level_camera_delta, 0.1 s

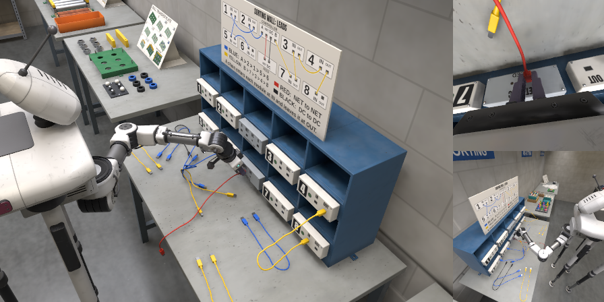R 66 1089 1241, 44 87 25, -49 0 87, 14. Base. Camera 1173, 0 62 78, 100 0 0

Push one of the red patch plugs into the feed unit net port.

R510502506501500498486
